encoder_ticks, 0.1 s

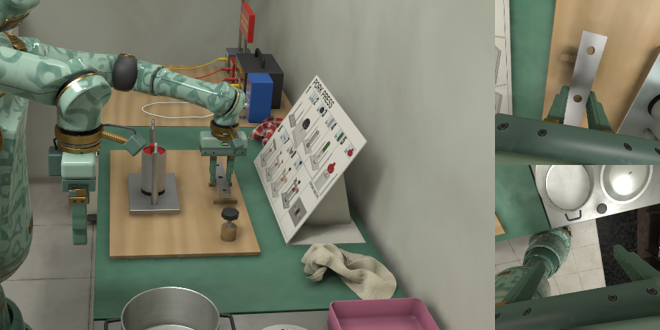R joints 32 145 -14 135 163 -82 39, 280 -368 298, 0 0 -100, 0 -100 0, 110. L joints 83 29 -77 72 111 -110 -13, 592 201 57, 0 0 -100, -100 0 0, 28. Torso joints 286. Base. Camera 329 -1328 875, 19 88 -45, 98 -17 8
2417,3701,1884,3580,3905,1116,2494,110,2994,2382,1177,2871,3307,793,1900,28,286,0,0,2048

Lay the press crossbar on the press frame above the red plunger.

2417,3700,1883,3581,3904,1117,2494,110,3054,2451,1159,3025,3408,726,2024,17,286,0,0,2048
